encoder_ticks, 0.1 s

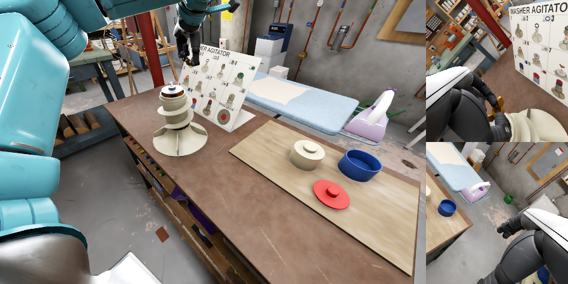R joints 153 65 -76 97 100 -115 35, 398 -368 421, 0 0 -100, 100 0 0, 96, tips 15 -12 123, 21 106 124, 4 106 125. L joints 141 44 -112 81 78 -107 95, 580 390 272, 1 0 -100, -35 -94 0, 5, tips 18 -32 107, 18 -59 108, 6 -44 64. Torso joints 208. Base. Head 33 42. Camera 182 46 428, 62 41 -67, 55 -84 0
3787,2792,1184,3157,3182,741,2444,96,15,-12,123,21,106,124,4,106,125,3653,2544,779,2969,2936,835,3131,5,18,-32,107,18,-59,108,6,-44,64,208,0,0,2048,2424,2526

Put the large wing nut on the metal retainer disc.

3787,2791,1184,3156,3181,740,2444,96,15,-12,123,21,106,124,4,106,125,3696,2534,684,2951,3012,762,3310,0,17,-34,106,19,-55,105,6,-44,65,207,0,0,2048,2423,2525
